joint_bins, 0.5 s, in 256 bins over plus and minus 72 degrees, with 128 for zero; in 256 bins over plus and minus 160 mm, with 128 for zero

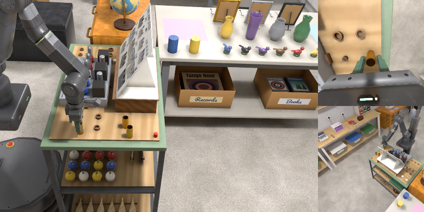R joints 16 39 98 0 44 -17, 468 -184 55, 0 0 -100, 2 -100 0, 38. Torso joints 429. Base. Camera 713 -1134 1068, 7 73 -68, 100 -3 7

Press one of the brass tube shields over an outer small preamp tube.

128 128 128 127 128 129 32 128 128 128 128
